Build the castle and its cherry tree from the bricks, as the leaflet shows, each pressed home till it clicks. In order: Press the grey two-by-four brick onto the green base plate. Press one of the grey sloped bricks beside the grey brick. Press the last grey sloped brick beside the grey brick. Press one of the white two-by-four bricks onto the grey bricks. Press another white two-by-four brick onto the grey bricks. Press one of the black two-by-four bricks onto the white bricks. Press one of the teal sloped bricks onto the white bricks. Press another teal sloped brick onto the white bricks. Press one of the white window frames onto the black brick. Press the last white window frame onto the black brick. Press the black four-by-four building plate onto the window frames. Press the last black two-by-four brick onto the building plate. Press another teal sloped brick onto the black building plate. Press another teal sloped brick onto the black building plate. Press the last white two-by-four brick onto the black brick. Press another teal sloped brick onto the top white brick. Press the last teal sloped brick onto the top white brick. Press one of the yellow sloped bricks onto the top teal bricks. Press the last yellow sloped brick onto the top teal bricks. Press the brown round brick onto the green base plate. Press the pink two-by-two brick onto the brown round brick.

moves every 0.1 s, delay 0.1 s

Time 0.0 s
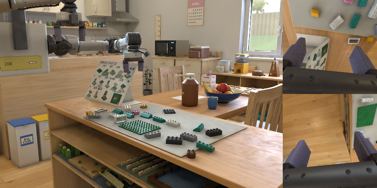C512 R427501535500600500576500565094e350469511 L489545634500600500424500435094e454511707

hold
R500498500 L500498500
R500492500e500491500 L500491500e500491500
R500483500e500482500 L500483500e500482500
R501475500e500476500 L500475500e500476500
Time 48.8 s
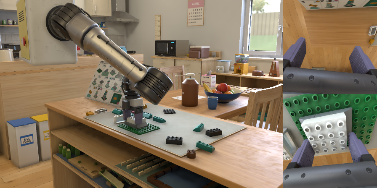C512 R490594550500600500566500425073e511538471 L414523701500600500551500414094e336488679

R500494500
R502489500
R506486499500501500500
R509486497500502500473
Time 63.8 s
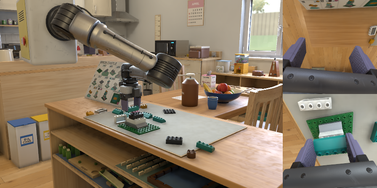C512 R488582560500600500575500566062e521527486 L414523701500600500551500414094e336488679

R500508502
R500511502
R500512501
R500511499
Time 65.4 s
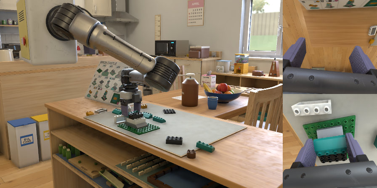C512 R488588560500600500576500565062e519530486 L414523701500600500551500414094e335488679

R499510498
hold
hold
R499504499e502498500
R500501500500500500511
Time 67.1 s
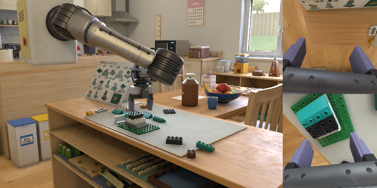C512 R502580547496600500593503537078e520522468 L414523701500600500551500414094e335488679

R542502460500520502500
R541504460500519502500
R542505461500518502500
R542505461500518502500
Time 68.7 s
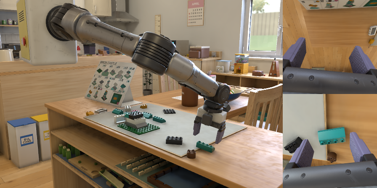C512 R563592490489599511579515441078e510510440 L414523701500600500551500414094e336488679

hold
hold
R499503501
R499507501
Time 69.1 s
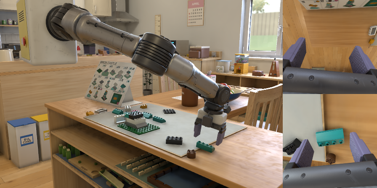C512 R563593490490599511579515441078e510511440 L414523701500600500551500414094e336488679

R498513501
R499516502500500499472
R499515502
R499510501500500500500
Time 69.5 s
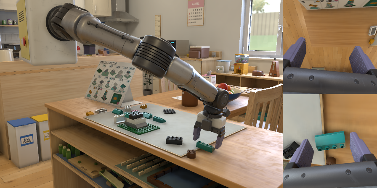C512 R563598490490599511579514441078e510513442 L414523701500600500551500414094e336488679

R499505500
hold
hold
hold
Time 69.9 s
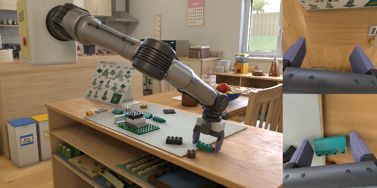C512 R562601490490599511579514441078e510514443 L414523701500600500551500414094e336488679

hold
hold
hold
hold
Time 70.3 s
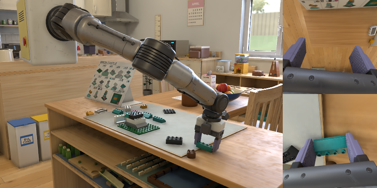C512 R562601490490599511579514441063e510514443 L414523701500600500551500414094e336488679

R500492500
R498484502500501500500
R493474507499510499500
R485469514499521499500
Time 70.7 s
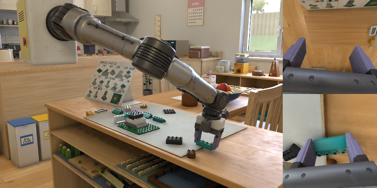C512 R562597491490599511579514440062e510513441 L414523701500600500551500414094e336488679

R475470523498530499500
R468476530498534499500
R462482536498535500500
R459486537498534500500
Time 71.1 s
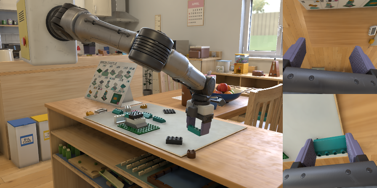C512 R553586499497599510552511415062e508507436 L414523701500600500551500414094e336489679

R458489537497532501500e505504508
R458491538497531501500e508507513
R459492539498530501500e509512517
R458494538498530501500e510516522
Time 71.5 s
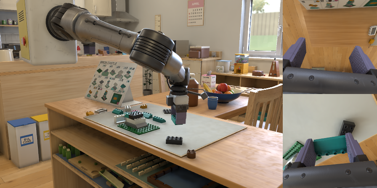C512 R536581514501600507509507401062e509508438 L414523701500600500551500414094e336488679

R458495538498530501500
R457496539498531501500
R457498539498533502500
R458500537498534502500
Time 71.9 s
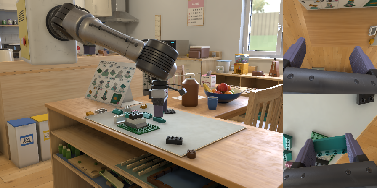C512 R519578530502600504467504406062e513516448 L414523701500600500551500414094e336488679

R463502533498533502500
R470505527498529502500
R480508518499519502500
R489509510
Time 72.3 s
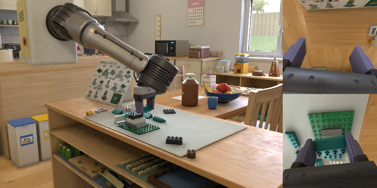C512 R503579544501600500429501429062e514528463 L414523701500600500551500414094e336488679

R496506503
R499502501
hold
hold
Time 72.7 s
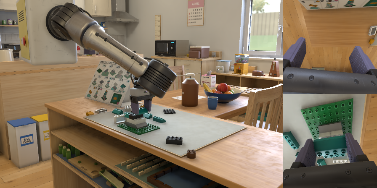C512 R500582546500600500425500434062e514532466 L414523701500600500551500414094e336488679

R500504500
R500508499
R499512500e499502500
R499513500e499502501
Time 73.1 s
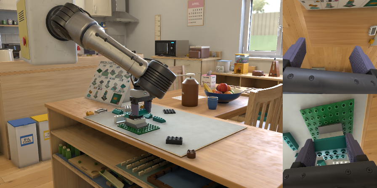C512 R500584546500600500425500434062e513532466 L414523701500600500551500414094e336488679

R500511501
R499508500
R499504500
R499502500
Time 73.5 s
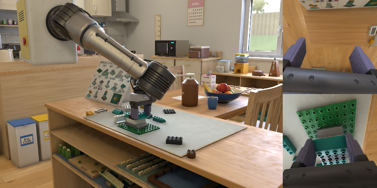C512 R500588547500600500425500434062e513533466 L414523701500600500551500414094e336488679

hold
R500500499
hold
R501500499
R502501500
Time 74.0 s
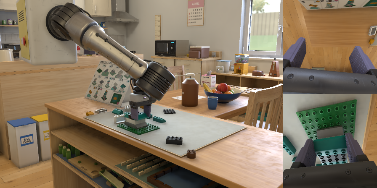C512 R500588546500600500425500434062e513533466 L414523701500600500551500414094e336488679

R501501501
R500503501
R499505500
R498508499499500500500
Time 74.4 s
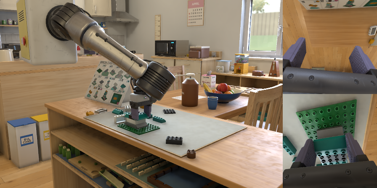C512 R500588546500600500425500434062e513533466 L414523701500600500551500414094e336488679

R497510498
hold
R497508498
hold
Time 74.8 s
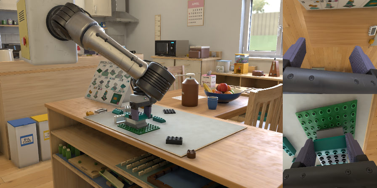C512 R500589546500600500425500434062e512534466 L414523701500600500551500414094e335488679

hold
R498504499
R500501500500500500511
R500500500
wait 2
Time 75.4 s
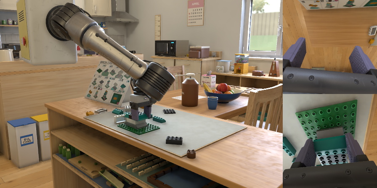C512 R500589546500600500425500434062e512534466 L413523701500600500551500414094e335488679

hold
hold
R500499500
R499494501500498500500
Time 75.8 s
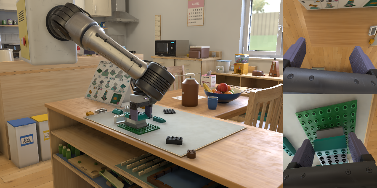C512 R500589546500600500425500434073e512534466 L414523701500600500551500414094e336488679

R499489501500495500500
R498488503500485500500
R496490504500474500500
R493492506500467500500
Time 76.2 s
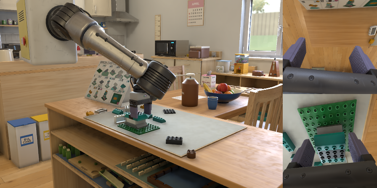C512 R500586547500600500431500428073e513532467 L414523701500600500551500414094e336488679

R492494506500465500505e509491511
R492495507500464500500e509491512
R491495509500463500500e509492514
R489495510500463500500
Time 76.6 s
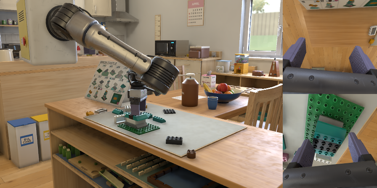C512 R497583549500600500473500404075e517529471 L414523701500600500551500414094e336488679

R489496510500464500500
R489497510500464500500
R488498510500464500500
R487499511500464500500
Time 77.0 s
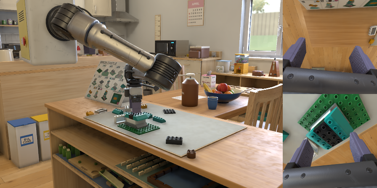C512 R492581554500600500525500403078e520527477 L414523701500600500551500414094e336488679

R487499511500464500500e506494519
R488499512500464500500e506493520
R488499512500464500500e506493520
R487501511500464500500e505495520
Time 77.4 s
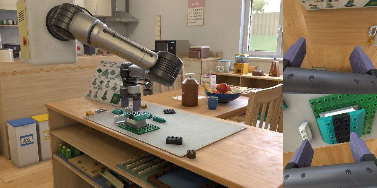C512 R487581558500600500570500428078e522525485 L414523701500600500551500414094e336488679

R487501511500464500500e504495520
R488501511500464501500e503494520
R488502511500464501500e503494520
R489504510500464500500e503493521
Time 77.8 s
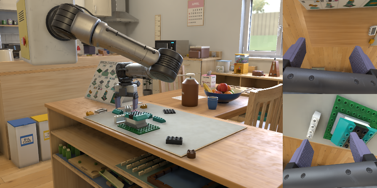C512 R482581563500600500596500472078e523523493 L414523701500600500551500414094e336488679

R488504509500464500500
R490504509500464500500
R491506509500465500500
R492509508500469500500
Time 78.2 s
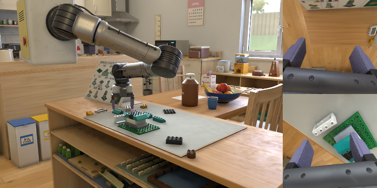C512 R477583567500600500597500523078e524520502 L414523701500600500551500414094e336488679

R492512506500474500500
R495513504500484500500
R498512502
R499508500
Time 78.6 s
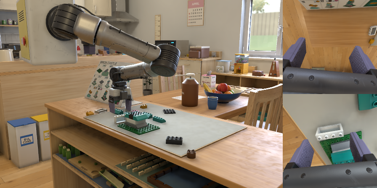C512 R474587569500600500583500556078e524520508 L414523701500600500551500414094e336488679

hold
hold
R501500500
R501501500
R500504500
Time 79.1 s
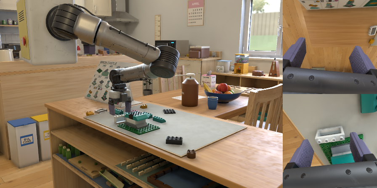C512 R474589569500600500582500557078e523521508 L414523701500600500551500414094e336488679

R500509500500501501500
R500516500
R500520500500501500472
R500518500
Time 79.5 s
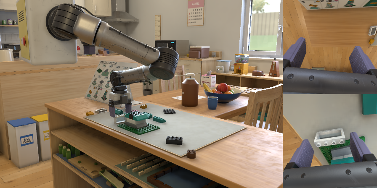C512 R474593569500600500583500556078e522523507 L414523701500600500551500414094e336488679

R499513500
R500506500
R500502500
hold
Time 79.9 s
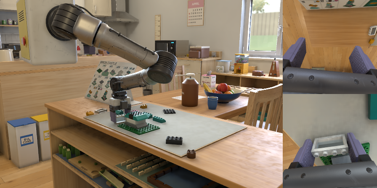C512 R474598569500600500583500555063e521526507 L414523701500600500551500414094e336488679

hold
R500492500
R501484500500501500500e505490500
R504472498500510500500e508485496
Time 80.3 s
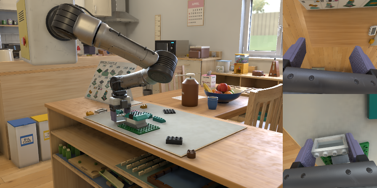C512 R474596570500600500583500556063e521526507 L413523701500600500551500414094e336488679

R508465496500520500500
R513465493500529500500
R517472492500533500500
R521478490500536500500
